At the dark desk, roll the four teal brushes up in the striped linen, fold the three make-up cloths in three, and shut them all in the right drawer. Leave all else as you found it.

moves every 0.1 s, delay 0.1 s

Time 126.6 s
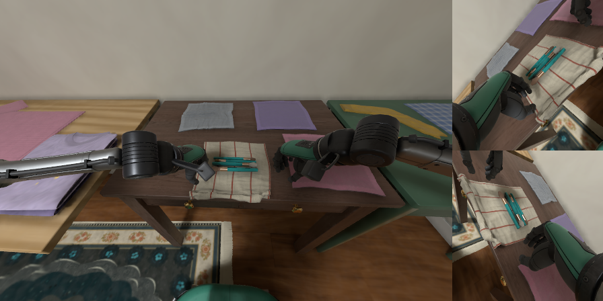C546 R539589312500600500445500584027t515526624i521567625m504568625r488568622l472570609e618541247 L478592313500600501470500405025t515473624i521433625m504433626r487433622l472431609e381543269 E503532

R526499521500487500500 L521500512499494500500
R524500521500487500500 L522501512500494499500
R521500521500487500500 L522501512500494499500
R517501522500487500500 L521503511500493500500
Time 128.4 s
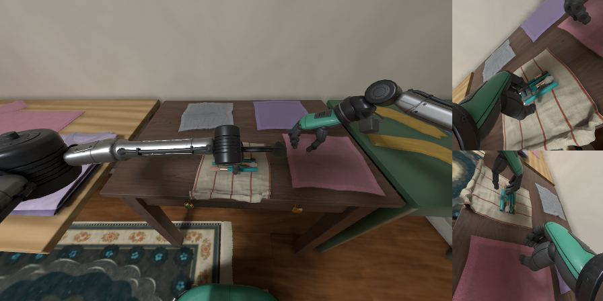C546 R558589337500600500412500547027t515526624i521567625m504568625r488568622l472570609e613542256 L504598325500600500495500400025t515473624i521433625m504433626r487433622l472431609e413550292 E503532

L498508502
L498508502
L498508502
L499508502
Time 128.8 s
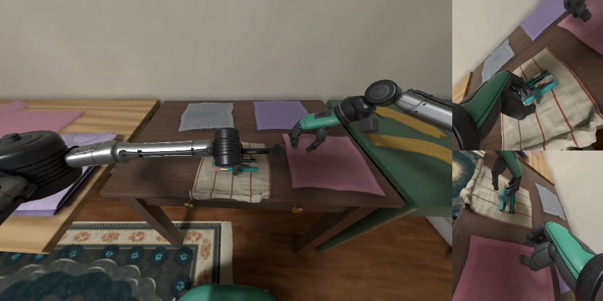C546 R558590337500600500412500547027t515526624i521567625m504568625r488568622l472570609e613542256 L504600325500600500495500400025t515473624i521433625m504433626r487433622l472431609e413551292 E503532

L499507501
L499504499
L498503497
L498504497
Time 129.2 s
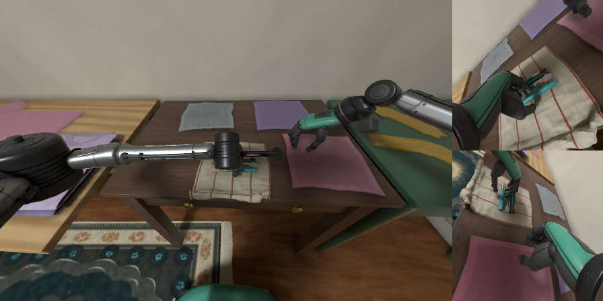C546 R558590337500600500412500547027t515526624i521567625m504568625r488568622l472570609e613542256 L504602325500600500495500400025t515473624i521433625m504433626r487433622l472431609e413551291 E503532

L499506499e516497506
L499507502
L499506503
L499505502
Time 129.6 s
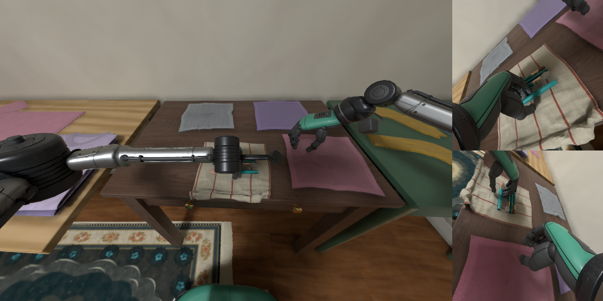C546 R558590338500600500412500547027t515526624i521567625m504568625r488568622l472570609e613542256 L504603324500600501495501400025t515473624i521433625m504434625r487433622l472431609e413551291 E503532

hold
hold
L499505500
L499505498
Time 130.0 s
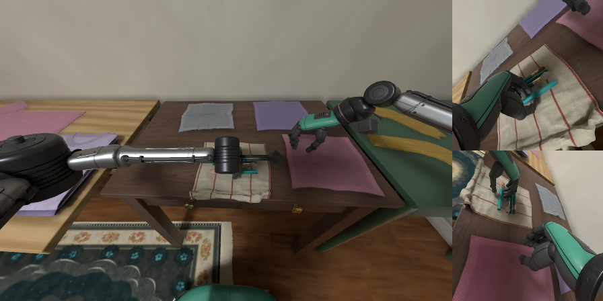C546 R558590338500600500412500547027t515526624i521567625m504568625r488568622l472570609e613542257 L504603324500600501495501400025t515473624i521433625m504434625r487433622l472431609e413551291 E503532

L499504497
L498504497
hold
Lm501499500
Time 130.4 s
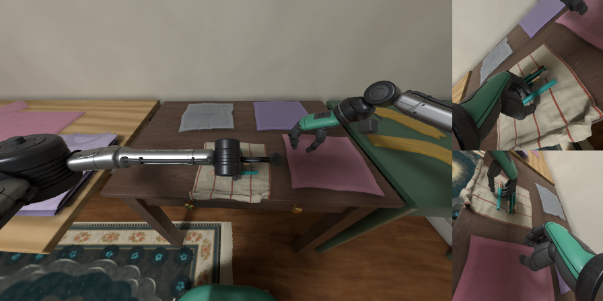C546 R558590338500600500412500547027t515526624i521567625m504568625r488568622l472570609e613542256 L504603323500600501495501400025t515473624i521433625m504434625r487433622l472431609e412552291 E503532

hold
hold
hold
L499502501t500497500i500502500m499503500r500503500l500503500
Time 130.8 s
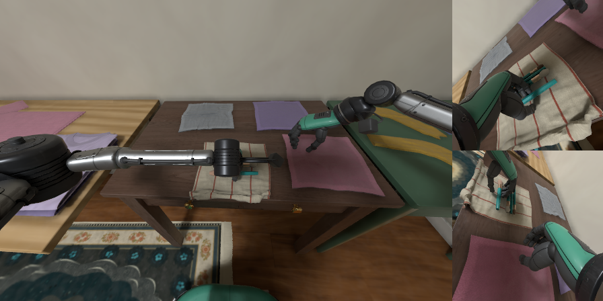C546 R558590337500600500412500547027t515526624i521567625m504568625r488568622l472570609e613542256 L503604323500600500495500400025t515473624i521433625m505433625r487433622l472431609e412552291 E503532

Lt500495500i500504500m499505500r500505500l500505500
Lt500495500i500504500r500505500
L499502501t500495500i500505500m500505500r500505500l500505500
Lt500496500i500505500m500505500r500505500l500504500
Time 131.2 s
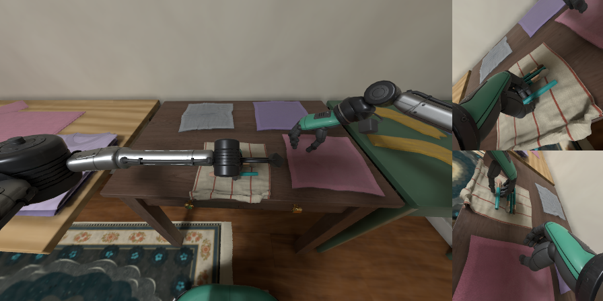C546 R558590337500600500412500547027t515526624i521567625m504568625r488568622l472570609e613542256 L503604322500600500495500400017t515469624i521437625m504438625r487438622l472435609e412552291 E503532

Lt500496500i500505500m500505500r500505500l500504500
Lt500499500i500501500m500501500r500505500l501505500
Lt500494498i500501499m500500499r500503500
Lt500491497i500503499m500500499r500501500
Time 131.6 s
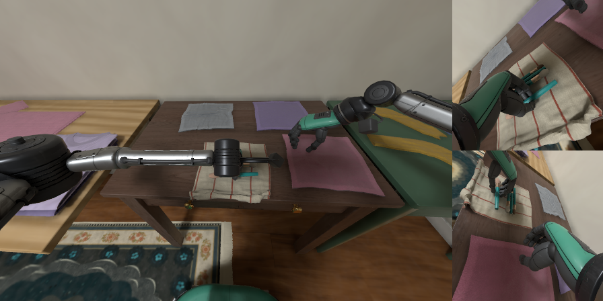C546 R558590338500600500412500547027t515526624i521567625m504568625r488568622l472570609e613542256 L503603322500600500495500400013t516468625i521440626m504441626r487443622l472441609e412552291 E503532

Lm500501499r500501500
Li500506499m500503499l500502500
Lr500502499
hold
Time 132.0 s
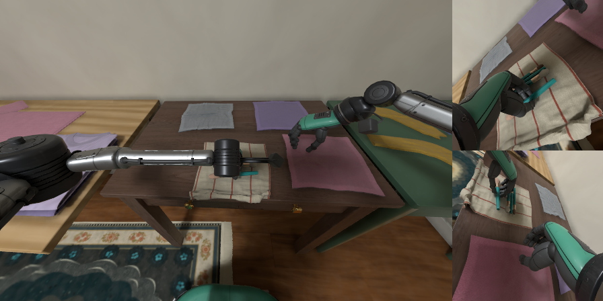C546 R558590337500600500412500547027t515526624i521567625m504568625r488568622l472570609e613542256 L503604322500600500495500400011t516466624i521439626m504441625r487443622l473444609e412552291 E503532

L499501501
L499498501
L499495502
L499492503
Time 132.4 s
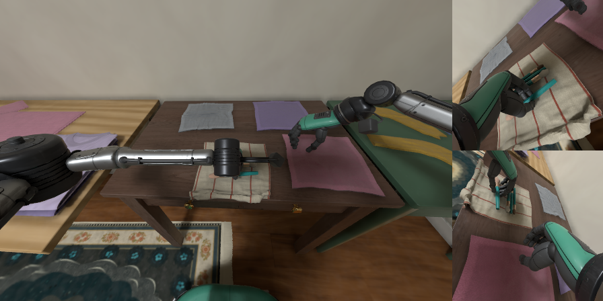C546 R558590337500600500412500547027t515526624i521567625m504568625r488568622l472570609e613542256 L504603322500600500495500400011t516467624i521440626m504441625r487444622l473444609e412552291 E503532

L499491504
L499492506
L499493508500501499500
L498495511500502499500
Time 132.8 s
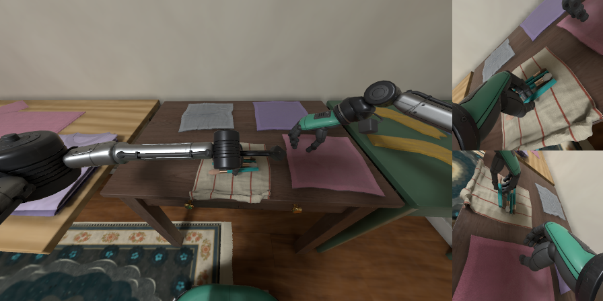C546 R558590338500600500412500547027t515526624i521567625m504568625r488568622l472570609e613542256 L504599324500600500495500400011t516467624i521440626m504441625r487444622l473444609e412550291 E503532

L498496514500502500500
L498498516500502500500
L500500515500502500500
L499502515
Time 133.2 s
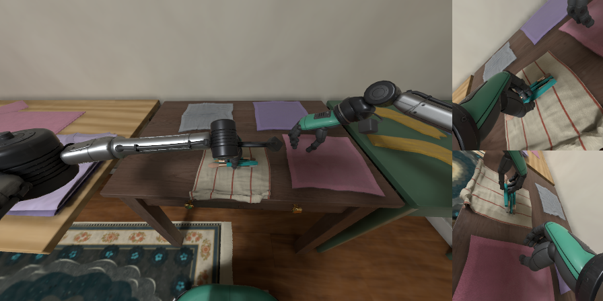C546 R558590337500600500412500547027t515526624i521567625m504568625r488568622l472570609e613542256 L503597329500600501492501400011t516467624i521440626m504441625r487444622l473444609e412549292 E503532

L499503514500501500500e517494508
L499503512
L499503510500501500500
L500503508t499492498i499505498m500501500
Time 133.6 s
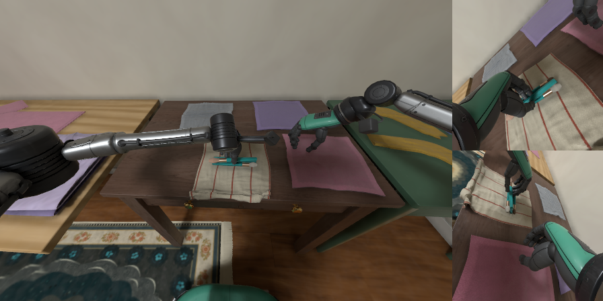C546 R558590337500600500412500547027t515526624i521567625m504568625r488568622l472570609e613542256 L503597333500600501491501400011t516467624i521440626m504441625r487444622l473444609e412548292 E503532

L499503506
hold
L499502502
hold
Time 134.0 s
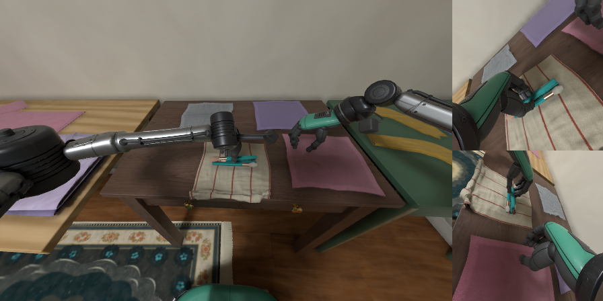C546 R558590337500600500412500547027t515526624i521567625m504568625r488568622l472570609e613542256 L503597335500600501490501400011t515466624i521440626m504441625r487444622l473444609e413548292 E503532

hold
L499503501
L499504502499501500500
L500505502499502500500
L500506502500502500500
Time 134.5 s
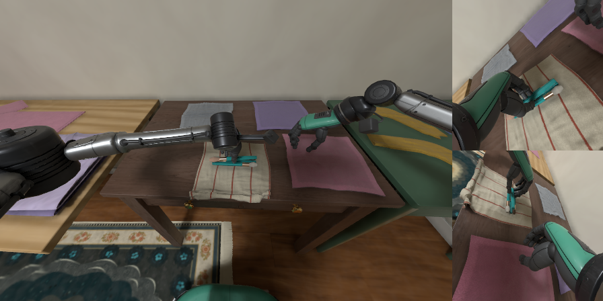C546 R558590337500600500412500547027t515526624i521567625m504568625r488568622l472570609e613542256 L503598335500600500490500401011t515466624i521440626m504441625r487444622l473444609e413548292 E503532

L500506502500502500500
L500506502500502500500
L500505502
L499504502500501499500
